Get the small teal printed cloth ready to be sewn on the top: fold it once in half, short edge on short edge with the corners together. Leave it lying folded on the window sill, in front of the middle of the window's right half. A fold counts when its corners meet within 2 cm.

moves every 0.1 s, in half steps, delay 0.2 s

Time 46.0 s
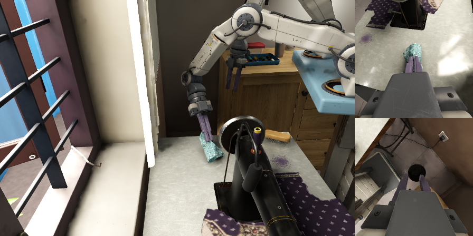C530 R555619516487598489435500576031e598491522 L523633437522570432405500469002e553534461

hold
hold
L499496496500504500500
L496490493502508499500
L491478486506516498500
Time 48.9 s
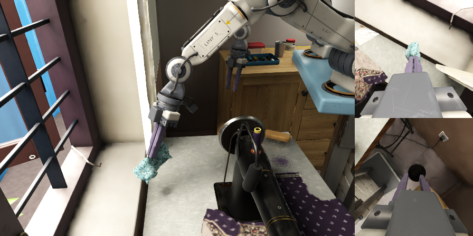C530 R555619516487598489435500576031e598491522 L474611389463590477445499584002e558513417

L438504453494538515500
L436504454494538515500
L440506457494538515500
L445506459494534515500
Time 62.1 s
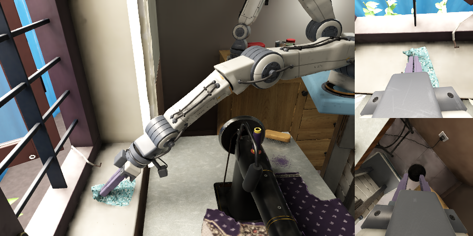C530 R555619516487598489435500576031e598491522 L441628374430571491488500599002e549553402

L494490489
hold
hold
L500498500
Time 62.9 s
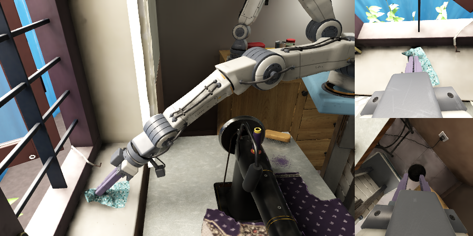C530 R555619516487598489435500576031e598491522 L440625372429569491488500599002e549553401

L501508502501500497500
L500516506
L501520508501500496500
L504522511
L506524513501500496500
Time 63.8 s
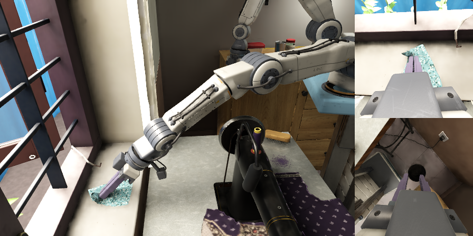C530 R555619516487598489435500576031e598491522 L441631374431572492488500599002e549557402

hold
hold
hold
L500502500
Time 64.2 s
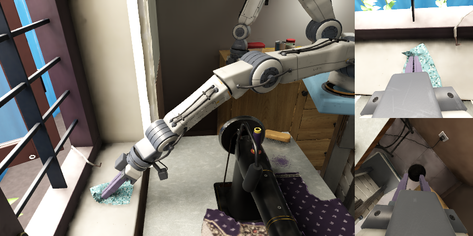C530 R555619516487598489435500576031e598491522 L442633375431572492488500599002e548556403

L500504500500500500510
L501504502
L501504504500500500514
L500504506
L501502508500500500510
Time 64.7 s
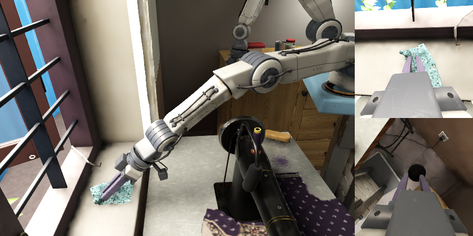C530 R555619516487598489435500576031e598491522 L442633375431572492488500599023e548556403

hold
L502502506
L501498504
L503490503499500498500
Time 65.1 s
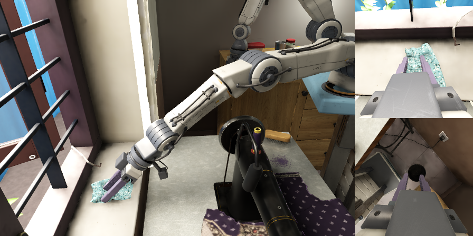C530 R555619516487598489435500576031e598492522 L442633376431572492488500599034e548555403

L505476503
L507464502501500496500
L509456503500500494500
L509454503501500491500
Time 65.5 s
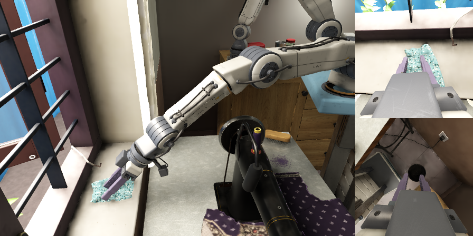C530 R555619516487599489435500576031e598492522 L442630377431572492488500599034e548553404

L509462503501500491500
L507474502501500491500
L504486501
hold
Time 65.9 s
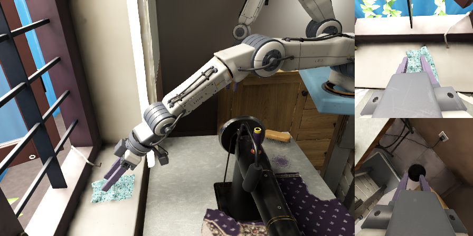C530 R555619516487598489435500576031e598491522 L444623378435576492488500599034e549546404

hold
hold
L497502497503498503500
L494502494506494506506
L486506488513490513500
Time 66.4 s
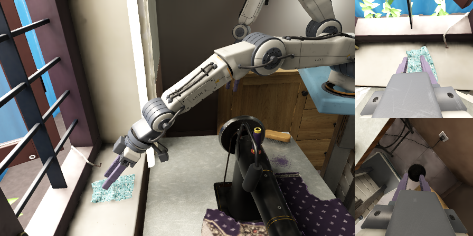C530 R555619516487598489435500576031e598491522 L444622378436577492488500599034e549545404

L480508483518486517509
L476510478524482522500
L474510477526480523504
L474510477525480524500
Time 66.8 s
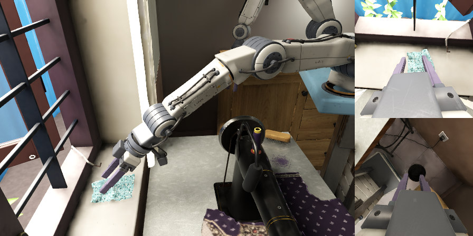C530 R555619516487598489435500576031e598491522 L442623376432573494483492598044e549548403

L474512479524482522500
L478516484518484517500
L482520491515488514500
L487524500
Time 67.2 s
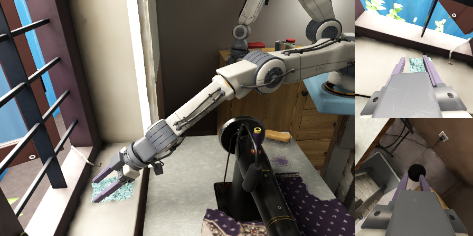C530 R555619516487598489435500576031e598491522 L437625372423563496473474593048e550556400

L494524508
L497518516
L498510520
L497502524
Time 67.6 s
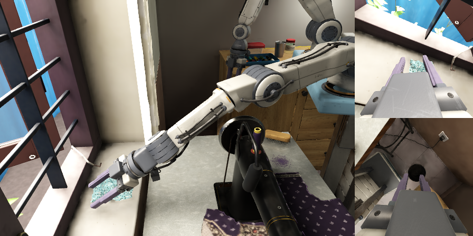C530 R555619516487598489435500576031e598491522 L435629371419559496470466589048e550565400

L497496524
L499490523
L501486516
L501482515
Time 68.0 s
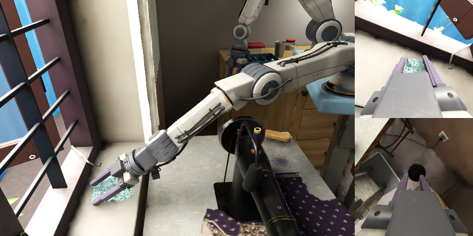C530 R555619516487598489435500576031e598491522 L435630375419559496471466589048e549563402

L501482515
L500484513
L501488508
hold
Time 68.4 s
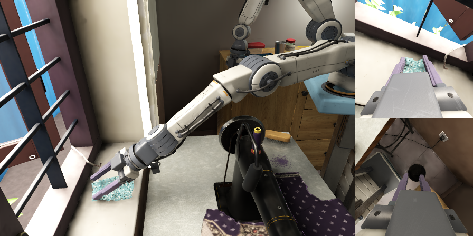C530 R555619516487599489435500576031e598492522 L435627378419559496471466589048e548558403

hold
hold
L501502496
L501502489
L500506481
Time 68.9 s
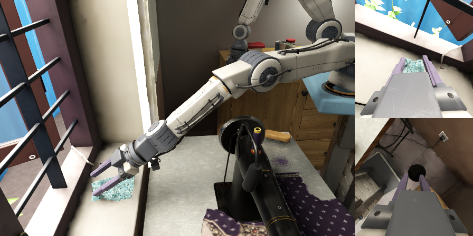C530 R555619516487598489435500576031e598492522 L435626379419559496471466589048e548556404

L501504477
L503498476499502496500
L506486475494502489503
L516474478490504482500
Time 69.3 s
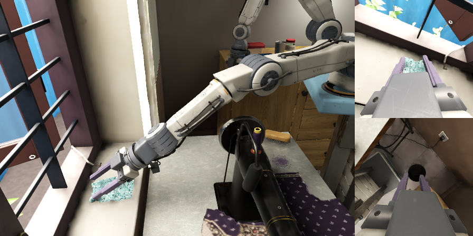C530 R555619516487598489435500576031e598492522 L435627376419559496470466589048e549558402

L529464484486508477504
L549462495485512473500
L568464501484516471504
L580468507484520470500
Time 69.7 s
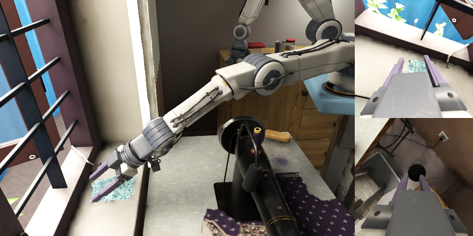C530 R555619516487598489435500576031e598491522 L437623373425566495470474592055e549555401

L585472510484522470505
L584474512484520470500
L580474512484520471500
L564478510488516477500
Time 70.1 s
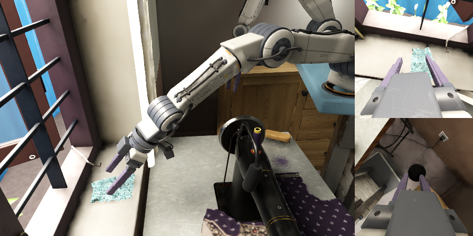C530 R555619516487599489434500576031e598492522 L450617373437578495478488597064e552537401

L546486506490512482500
L524494503
L511498503
L503498501
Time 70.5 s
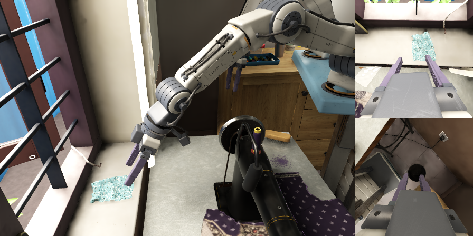C530 R555619516487599489435500576031e598492522 L462613375449586494487499599064e556525403

hold
hold
hold
hold
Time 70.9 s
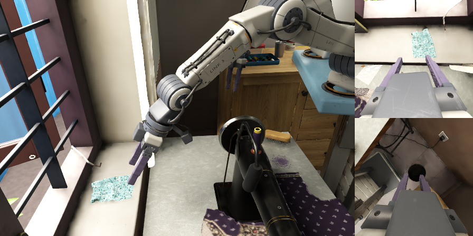C530 R555619516487598489435500576031e598491522 L464612375450587494488500599064e556524403

hold
hold
hold
hold
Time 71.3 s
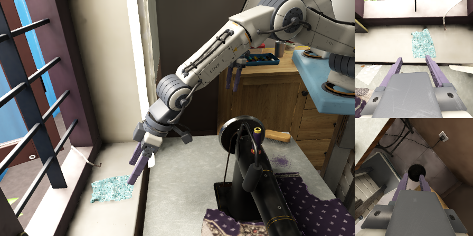C530 R555619516487598489435500576031e598491522 L464612375450587494488500599064e556524403

hold
hold
hold
hold
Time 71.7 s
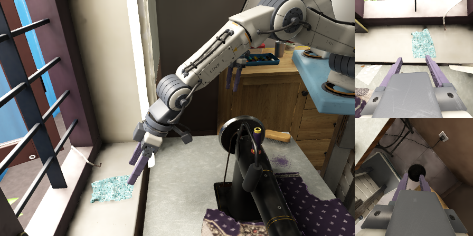C530 R555619516487598489435500576031e598491522 L464612375450587494488500599064e556524403

done
